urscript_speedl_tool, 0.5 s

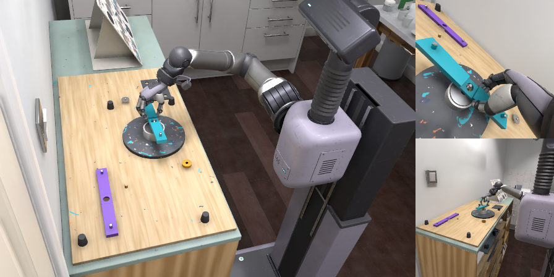R -102 817 988, 6 98 -18, -95 0 -30, 24, tips 12 21 104, 20 57 106, 5 58 105, -8 36 46. Base. Camera 898, 6 67 74, 100 -9 0

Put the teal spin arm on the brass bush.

speedl(in_tool([-0.002, -0.001, 0.013, 0.00, 0.03, 0.01]), a=5)
rq_move(225)
set_thumb([0.000, 0.000, 0.000])
set_index([0.000, 0.000, 0.000])
set_middle([0.000, 0.000, 0.000])
set_ring([0.000, 0.000, 0.000])
set_base([0.000, 0.000, 0.000])
